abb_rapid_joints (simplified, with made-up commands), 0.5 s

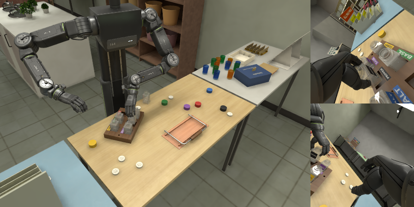R joints -59 72 29 110 -21 25 79, 399 -361 252, 39 32 -87, 66 56 50, 55, tips 13 6 105, 18 73 106, 3 73 105, -10 73 102, -23 75 92. L joints 37 17 -87 101 0 -60 46, 394 -87 112, 20 3 -98, -68 72 -12, 38, tips 13 -14 104, 17 -65 105, 3 -64 105, -11 -64 102, -23 -60 92. Torso joints 894. Base. Camera 1330 -464 970, -68 40 -61, 49 87 2
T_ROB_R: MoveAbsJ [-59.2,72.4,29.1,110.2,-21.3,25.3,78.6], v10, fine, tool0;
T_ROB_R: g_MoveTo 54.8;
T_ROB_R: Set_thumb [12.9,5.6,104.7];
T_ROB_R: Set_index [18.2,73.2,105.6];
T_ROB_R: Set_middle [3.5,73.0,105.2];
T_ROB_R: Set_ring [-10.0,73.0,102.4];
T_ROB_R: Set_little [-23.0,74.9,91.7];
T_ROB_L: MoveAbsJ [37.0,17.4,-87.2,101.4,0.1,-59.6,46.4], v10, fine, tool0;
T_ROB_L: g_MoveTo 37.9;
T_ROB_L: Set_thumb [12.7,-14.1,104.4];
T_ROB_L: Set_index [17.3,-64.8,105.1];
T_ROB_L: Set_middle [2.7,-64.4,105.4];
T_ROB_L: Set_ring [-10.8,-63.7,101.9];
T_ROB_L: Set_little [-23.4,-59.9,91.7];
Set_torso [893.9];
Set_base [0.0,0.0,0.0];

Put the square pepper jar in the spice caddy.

T_ROB_R: g_MoveTo 55.1;
T_ROB_R: Set_thumb [12.9,5.7,104.8];
T_ROB_R: Set_index [18.2,73.0,105.6];
T_ROB_R: Set_middle [3.4,72.8,105.2];
T_ROB_R: Set_ring [-10.0,72.8,102.4];
T_ROB_R: Set_little [-22.9,74.9,91.9];
T_ROB_L: MoveAbsJ [35.9,16.8,-87.7,99.5,-1.7,-58.7,46.8], v30, fine, tool0;
T_ROB_L: g_MoveTo 22.7;
T_ROB_L: Set_thumb [13.7,-40.1,97.5];
T_ROB_L: Set_index [17.0,-51.0,102.2];
T_ROB_L: Set_middle [3.1,-56.4,103.4];
T_ROB_L: Set_ring [-10.1,-60.3,101.5];
T_ROB_L: Set_little [-23.3,-59.7,91.7];
Set_base [0.0,0.1,0.0];
